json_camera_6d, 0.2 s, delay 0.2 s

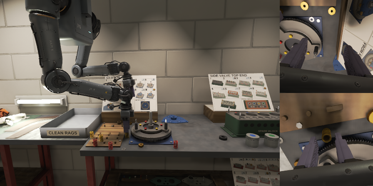R -78 214 910, 3 98 18, 5 -18 98, 37. L -60 24 1072, 21 97 13, 23 -18 96, 76. Base. Camera 419, -2 -98 -18
{"right": {"position": [-0.078, 0.214, 0.910], "rotation": [-0.998, 0.016, 0.055, 0.051, -0.179, 0.983], "gripper": 0.037}, "left": {"position": [-0.060, 0.024, 1.072], "rotation": [-0.950, 0.172, 0.262, 0.231, -0.179, 0.956], "gripper": 0.076}, "base": [0.000, 0.000, 0.000]}

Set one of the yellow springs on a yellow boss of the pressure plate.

{"right": {"position": [-0.077, 0.228, 0.914], "rotation": [-0.998, 0.017, 0.055, 0.051, -0.179, 0.982], "gripper": 0.037}, "left": {"position": [-0.060, 0.024, 1.072], "rotation": [-0.950, 0.172, 0.262, 0.231, -0.179, 0.956], "gripper": 0.076}, "base": [0.000, 0.000, -0.001]}
